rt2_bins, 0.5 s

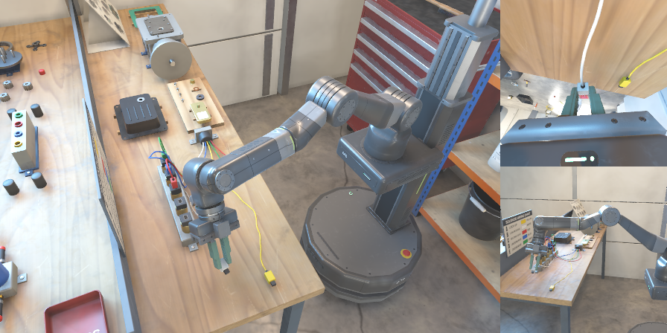R 815 225 94, 7 54 -84, -97 -16 -18, 19. Base. Camera 993 684 932, -33 -61 -72, -88 47 1

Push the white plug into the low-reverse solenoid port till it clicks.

0 127 94 162 79 94 175 255 128 128 128
